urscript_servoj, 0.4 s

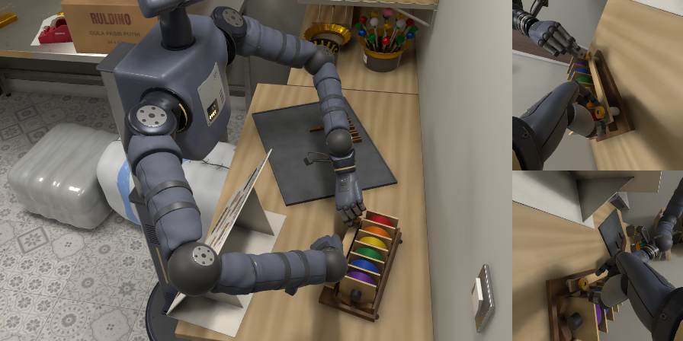R joints 73 53 -103 92 129 -48 -124, 479 -177 107, 33 28 -90, -62 79 1, 21, tips 16 23 124, 15 73 126, 7 44 74, -10 40 66, -21 39 60. L joints 55 35 -88 101 45 -36 -20, 501 21 77, 43 2 -90, -3 100 1, 18, tips 15 -24 124, 15 -69 125, 7 -45 64, -10 -42 57, -22 -41 52. Torso joints 844. Base. Camera 569 -931 1170, -25 67 -69, 95 31 -4
servoj([1.2747, 0.9326, -1.8003, 1.6064, 2.2544, -0.8422, -2.1724]) # right
rq_move(200) # right
set_thumb([0.016, 0.023, 0.124]) # right
set_index([0.015, 0.073, 0.126]) # right
set_middle([0.007, 0.044, 0.074]) # right
set_ring([-0.010, 0.040, 0.066]) # right
set_little([-0.021, 0.039, 0.060]) # right
servoj([0.9589, 0.6062, -1.5334, 1.7613, 0.7832, -0.6282, -0.3539]) # left
rq_move(208) # left
set_thumb([0.015, -0.024, 0.124]) # left
set_index([0.015, -0.069, 0.125]) # left
set_middle([0.007, -0.045, 0.064]) # left
set_ring([-0.010, -0.042, 0.057]) # left
set_little([-0.022, -0.041, 0.052]) # left
set_torso([0.844])
set_base([0.000, 0.000, 0.0000])

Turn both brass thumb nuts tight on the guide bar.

servoj([1.2513, 0.9236, -1.7933, 1.5898, 2.2478, -0.8304, -2.1965]) # right
rq_move(195) # right
set_thumb([0.015, 0.021, 0.124]) # right
servoj([0.7399, 0.5028, -1.3266, 1.8315, 0.2793, -0.9956, 0.1752]) # left
rq_move(207) # left
set_middle([0.007, -0.043, 0.073]) # left
set_ring([-0.010, -0.041, 0.063]) # left
set_little([-0.021, -0.039, 0.057]) # left
set_base([0.000, 0.000, -0.0001])
